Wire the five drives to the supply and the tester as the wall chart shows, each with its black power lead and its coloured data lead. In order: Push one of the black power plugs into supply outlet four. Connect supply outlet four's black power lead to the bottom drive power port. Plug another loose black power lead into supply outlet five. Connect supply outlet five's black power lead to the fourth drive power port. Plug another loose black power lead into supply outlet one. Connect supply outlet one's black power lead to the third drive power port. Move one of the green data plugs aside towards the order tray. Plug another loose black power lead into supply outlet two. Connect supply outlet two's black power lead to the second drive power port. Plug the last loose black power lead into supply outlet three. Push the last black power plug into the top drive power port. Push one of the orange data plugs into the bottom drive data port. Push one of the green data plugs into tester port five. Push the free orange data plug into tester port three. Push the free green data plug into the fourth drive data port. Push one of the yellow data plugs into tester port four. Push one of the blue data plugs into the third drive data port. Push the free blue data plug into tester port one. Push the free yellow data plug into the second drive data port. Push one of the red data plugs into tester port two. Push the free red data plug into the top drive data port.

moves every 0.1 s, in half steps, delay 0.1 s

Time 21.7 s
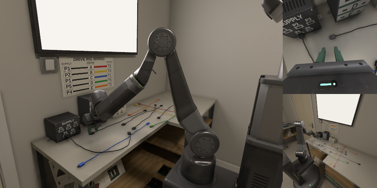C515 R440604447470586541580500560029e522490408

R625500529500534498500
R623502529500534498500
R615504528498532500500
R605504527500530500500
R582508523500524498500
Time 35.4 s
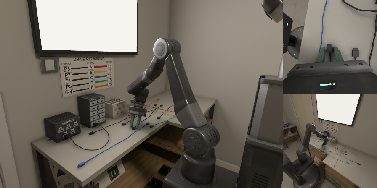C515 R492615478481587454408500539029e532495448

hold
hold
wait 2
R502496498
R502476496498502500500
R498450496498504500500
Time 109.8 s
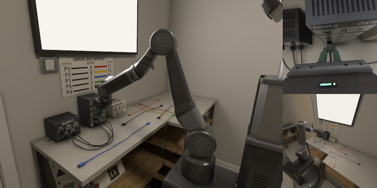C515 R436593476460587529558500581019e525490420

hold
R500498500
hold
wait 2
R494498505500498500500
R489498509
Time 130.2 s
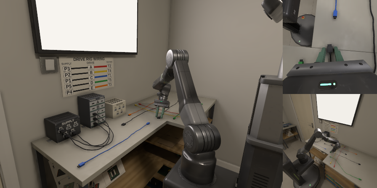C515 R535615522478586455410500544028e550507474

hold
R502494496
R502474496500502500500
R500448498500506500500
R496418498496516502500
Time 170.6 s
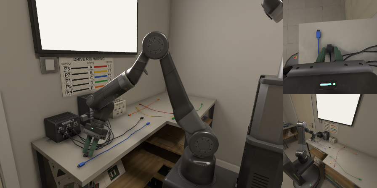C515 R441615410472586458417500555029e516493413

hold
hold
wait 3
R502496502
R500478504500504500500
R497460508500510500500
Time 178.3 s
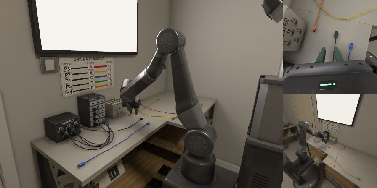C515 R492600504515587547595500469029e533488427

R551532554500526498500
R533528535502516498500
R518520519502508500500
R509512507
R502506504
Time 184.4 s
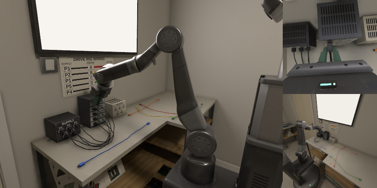C515 R434576477460587529558500582019e531487418

R489498509
R485498509
R481500514
R479500516
R483500514
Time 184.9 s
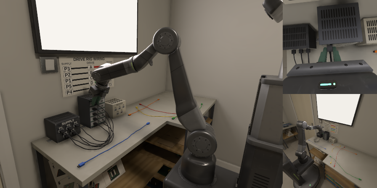C515 R432576479461588528557499582019e527489419

R485500511
R492500505503500506500
R502500498
R504500498
R504498498
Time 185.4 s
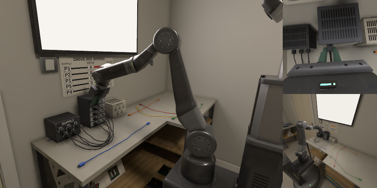C515 R432576479459587529557500582019e528489419

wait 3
R504498498
R506498497
hold
hold
R502498500500500500500
hold
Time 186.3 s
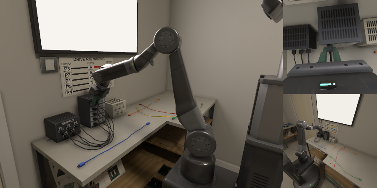C515 R432576479459586529557500582019e529488419

hold
hold
R502498498500500500510
R502498498500500500508
hold
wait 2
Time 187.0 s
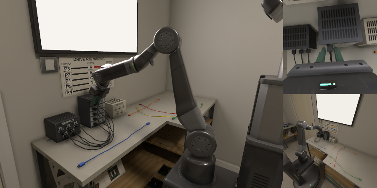C515 R432576479459586529557500582029e528488419

hold
R508492499
R520480496500496500500
R534474501500490500500
R548488516500480500500
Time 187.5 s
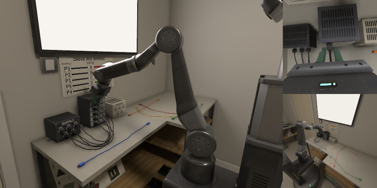C515 R434574478458587528556500583027e530487418

R553508532500470500500
R556522541500464500500
R558528545500460500500
R560530545500458500500
R560530547500458500500
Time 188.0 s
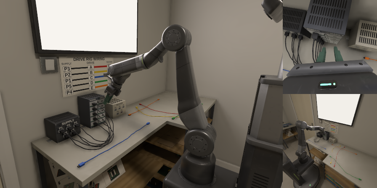C515 R449578488452586514528500596027e538486422

R563532551500456498500
R567536554500452498500
R567538558502448500500
R568538562502448500500
R564538565500448500500
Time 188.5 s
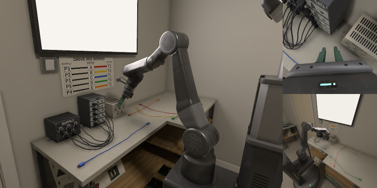C515 R466588503451587492484500599027e538489436

R558538565500446500500
R550538568500446500500
R540536571502448500500
R531534576502448500500
R521532575500450500500
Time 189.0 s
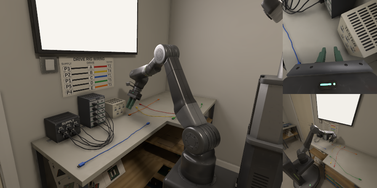C515 R480598522460587469439500579027e534501460

R512532565500456500500
R508530549502466500500
R502526528502478500500
R499520512500488500500
R496514500500494500500
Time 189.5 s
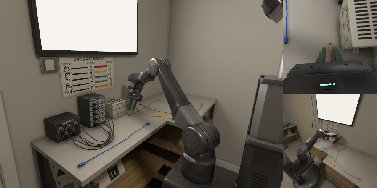C515 R482606536472586458417500556027e527519478

R498508496
R499504494
R500502496
hold
hold
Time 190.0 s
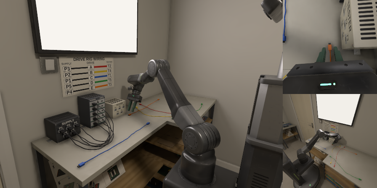C515 R482608536473586458416500554027e526521479

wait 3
R498498498
hold
R500498496
hold
hold
R497512494500500500496
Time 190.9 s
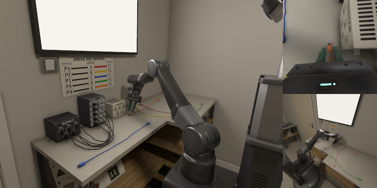C515 R482608536473586458416500554027e526521479

R497524490500502500500
R497526488
R499518492
R499512494
R499506494
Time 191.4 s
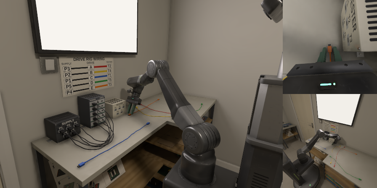C515 R481613534473586458417500555023e525522479

R500502496
hold
hold
R502498498500502500477
hold
hold
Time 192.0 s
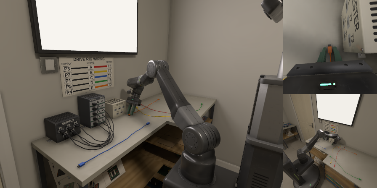C515 R481615534472586458417500555023e525522479

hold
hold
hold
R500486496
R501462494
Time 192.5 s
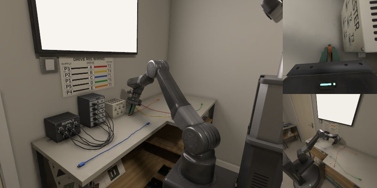C515 R481615534472586458417500556013e525522479

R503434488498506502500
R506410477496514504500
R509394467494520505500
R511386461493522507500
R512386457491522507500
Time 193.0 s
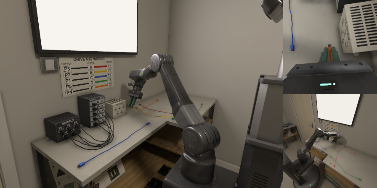C515 R482596529466585459423500563014e531511471

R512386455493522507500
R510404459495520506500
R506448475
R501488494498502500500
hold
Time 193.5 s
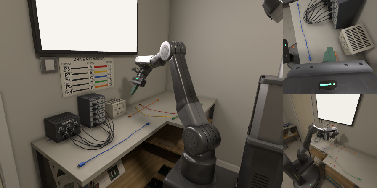C515 R485571520455580462435499576000e540497457

hold
R502502498500498500523
R500522504502492498500
R499548512504486496500
R498576520506478495500
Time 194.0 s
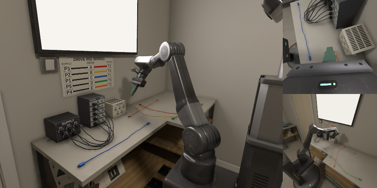C515 R485573521456581460433500574000e539499459

R498590526508472495500
R498586526508474495500
R498572520508478495500
R497562514508480495500
R497558510506482497500
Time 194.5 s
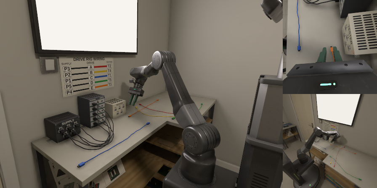C515 R484595527469585457418500558023e531510471

R498550504504488498500
R498538498502494498500
R497524494
R497512494502498500500
R498504496
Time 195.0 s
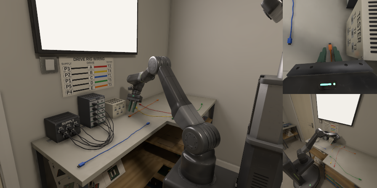C515 R483607529476586456413500549023e527516475

R498502496
hold
hold
hold
R499512494
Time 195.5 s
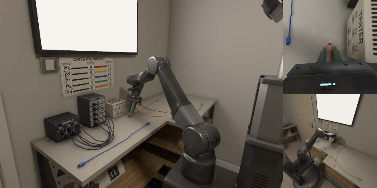C515 R483608528476587457413500549023e526517475

R497524492500502500500
R497526492
R497518494
R500510496
R500506496
